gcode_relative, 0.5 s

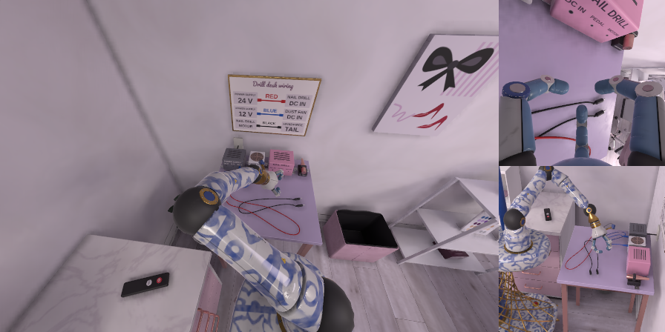R 555 50 73, 44 -48 -76, -37 -87 33, 41, tips 0 -29 132, 25 14 132, -25 14 133. Base. Head 4 46. Camera 21 156 743, 70 4 -72, 6 -100 0

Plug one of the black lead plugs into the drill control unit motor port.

G91 G1 X-26.0 Y-51.8 Z-11.8 A4.9 B4.4 C-18.4 S41.1
